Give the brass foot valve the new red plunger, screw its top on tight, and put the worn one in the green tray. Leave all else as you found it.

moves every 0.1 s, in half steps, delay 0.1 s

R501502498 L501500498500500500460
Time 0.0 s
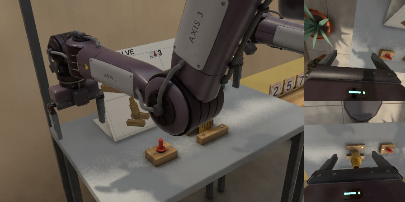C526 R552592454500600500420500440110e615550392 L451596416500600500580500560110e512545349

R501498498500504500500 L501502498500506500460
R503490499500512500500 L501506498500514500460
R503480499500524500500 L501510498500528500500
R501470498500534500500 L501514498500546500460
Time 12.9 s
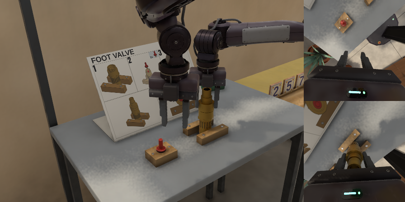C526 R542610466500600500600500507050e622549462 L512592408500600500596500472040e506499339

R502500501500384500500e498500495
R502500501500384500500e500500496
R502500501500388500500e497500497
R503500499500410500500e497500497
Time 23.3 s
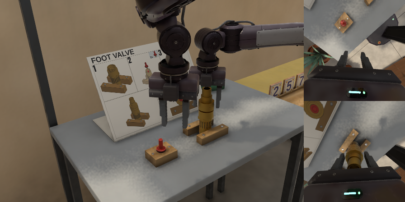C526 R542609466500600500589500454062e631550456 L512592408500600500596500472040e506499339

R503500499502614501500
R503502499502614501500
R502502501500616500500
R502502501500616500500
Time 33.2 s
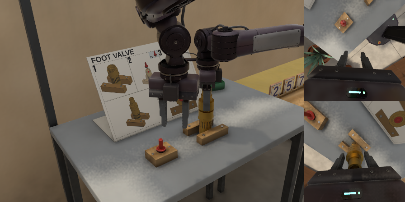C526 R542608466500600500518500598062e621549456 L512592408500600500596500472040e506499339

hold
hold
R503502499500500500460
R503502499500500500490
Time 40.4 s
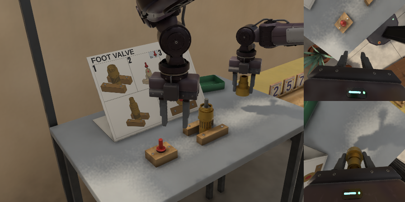C526 R585620509500600500589500455050e645548445 L512592408500600500596500472040e506499339

R504552500e495502511
R501538498e497502512
R501528498e498502510
R501520498500500500522e497502507
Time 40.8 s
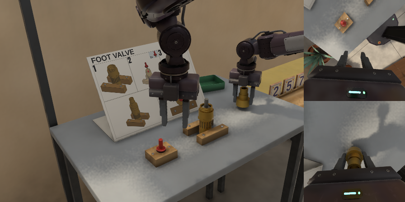C526 R586631510500600500589500454050e645548448 L512592408500600500596500472040e506499339

R501510498e497502503
hold
R503500499
hold
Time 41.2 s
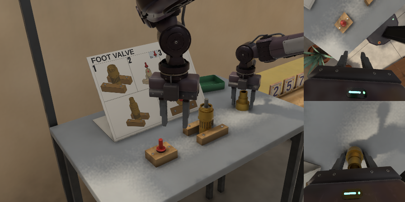C526 R585633510500600500589500454072e644548448 L512592408500600500596500472040e506499339

hold
R501496498
R501484498
R501464498
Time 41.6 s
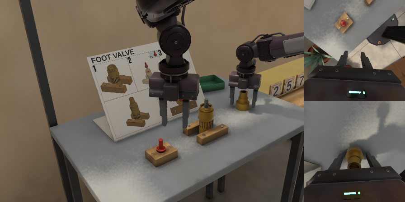C526 R586631510500600500589500454072e645548448 L512592408500600500596500472040e506499339

R502438501
R497418497
R488410483
R470416469500500500468
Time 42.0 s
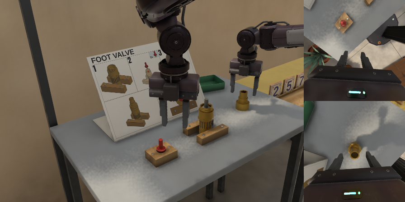C526 R585617509500600500588500453072e645548444 L512592408500600500596500472040e506499339

R452436451
R439452437
R433464430
R430472428
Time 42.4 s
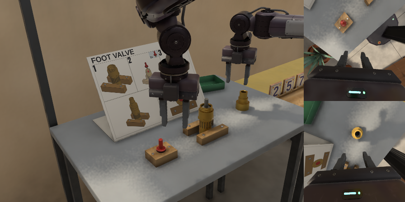C526 R571602495500600501589501453040e647548446 L512592408500600500596500472040e506499339

R430478428
R428482427
R428488427
R430492428
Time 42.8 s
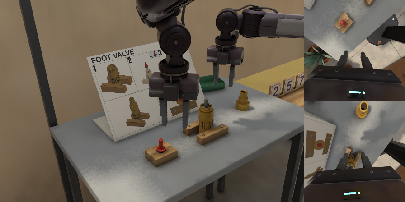C526 R557598481500600501589500453040e644549452 L512592408500600500596500472040e506499339

R436496433
R448500445
R467500463
R481500478
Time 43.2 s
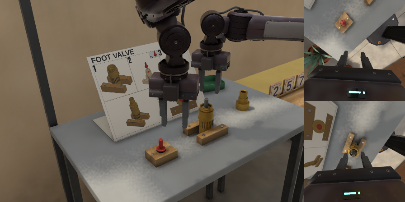C526 R543597467500600500589500453040e633550456 L512592408500600500596500472040e506499339

hold
hold
hold
hold
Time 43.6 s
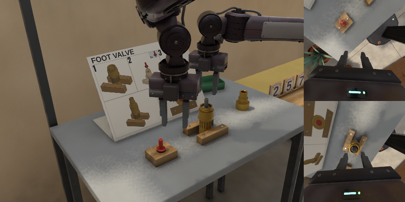C526 R542597466500600500589500453040e632550456 L512592408500600500596500472040e506499339

R502512501
R502524501
R502538501
R502546501
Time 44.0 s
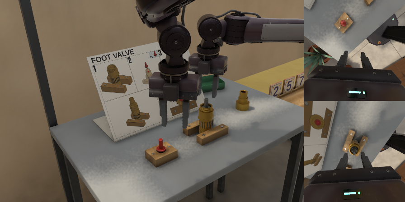C526 R542602466500600500589500454040e632550456 L512592408500600500596500472040e506499339

R502540501
R503528499500500500500
R503514499
hold
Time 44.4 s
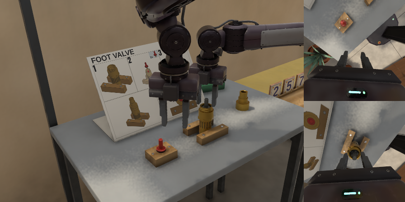C526 R542608466500600500589500454040e632550456 L512592408500600500596500472040e506499339

hold
R502502501500500500460
hold
hold
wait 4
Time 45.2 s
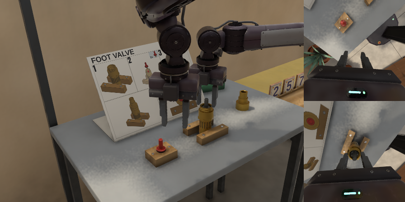C526 R542608467500600500589500454040e632550457 L512592408500600500596500472040e506499339

hold
hold
hold
hold
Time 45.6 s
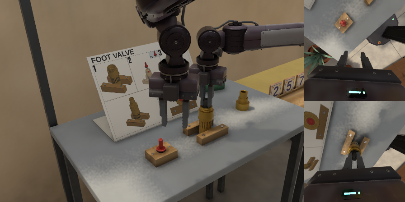C526 R542608467500600500589500454012e632550457 L512592408500600500596500472040e506499339

hold
R503494499
R503482499
R502464501
R502444501
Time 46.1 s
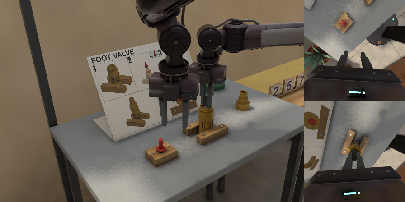C526 R542605467500600500589500454012e632550456 L512592408500600500596500472040e506499339

R507436510
R516440527e503500503
R528462550 L500504504
R537492572 L498512514
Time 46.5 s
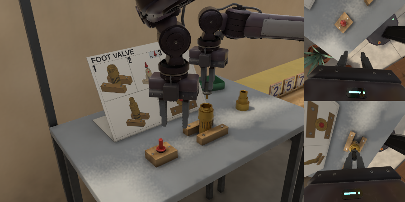C526 R544592471500600500589500454012e633550456 L512592408500600500596500472040e506499339

R542512585 L493524530
R544518591 L484536545
R547520590 L478546558
R547518590 L475556568
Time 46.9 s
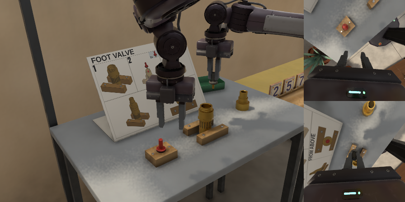C526 R552593487500600499589500454012e635550454 L510596415500600500596500472040e506502346

R545518589 L477556569
R546518592 L477550564
R545518589 L482538549
R545516589 L489526533
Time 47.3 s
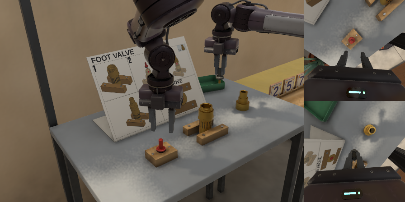C526 R563598510500600499589500454012e633550454 L503609431501600500596499472040e508509366

R543516588 L494514517
R540516591 L498506504
R527518594
R513518596
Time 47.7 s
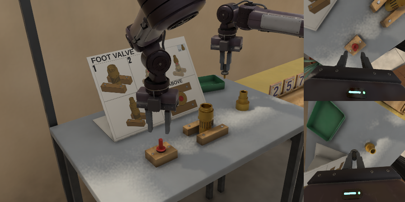C526 R572601531500600499589500454012e627549462 L502612434500600500596500472040e508510368

R497516598
R480514596
R468514589
R460512576
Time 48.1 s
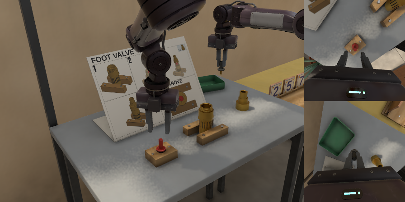C526 R570605553500600499589499454012e618544480 L502612434500600500596500472040e508510368

R465508557
R477504536
R488502516
R496500505
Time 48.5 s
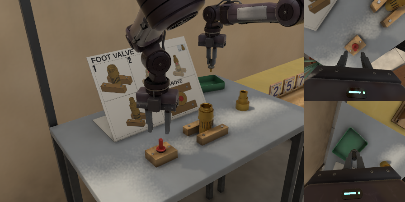C526 R563607564500600500589500454012e613539490 L502612434500600500596500472040e508510368

hold
hold
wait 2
R502500496
hold
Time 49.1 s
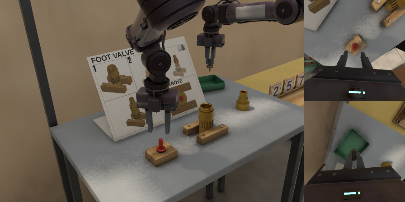C526 R563607565500600500589500454012e613539491 L502612434500600500596500472040e508510368

hold
hold
R501510498
R501520498
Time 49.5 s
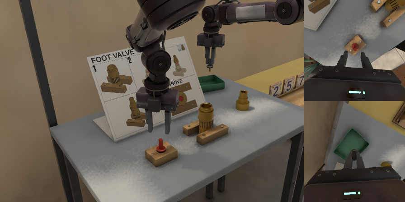C526 R563608564500600500589500454012e613539491 L502612434500600500596500472040e508510368

R501534498
R501546498 L503502499
R503548499 L503512499
R501542498 L503526499
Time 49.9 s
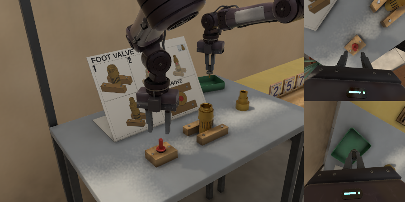C526 R563615564500600500589500454012e612538492 L502612435500600500596500472040e508510368

R501536498 L503544499
R501534498 L504554500
R501528498 L506546501
R503520499 L503530499
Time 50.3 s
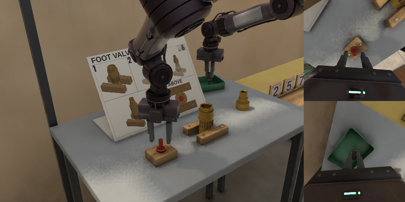C526 R562624564500600500589500454012e610535496 L503623435500600500596500472040e512515372

R503512499 L503516499
hold
hold
R502500496500500500528 L501500498500500500460
hold
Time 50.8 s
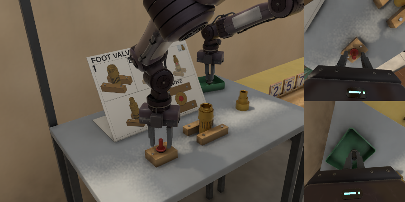C526 R563626564500600500589500454012e610534497 L503625435500600500596500472040e513516373

hold
hold
hold
hold
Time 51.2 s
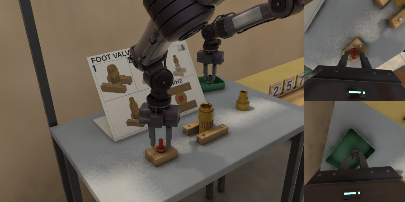C526 R563626564500600500589500454039e610534496 L503625435500600500596500472022e513516373

hold
hold
R501498498 L501498498
R501488498 L501488498
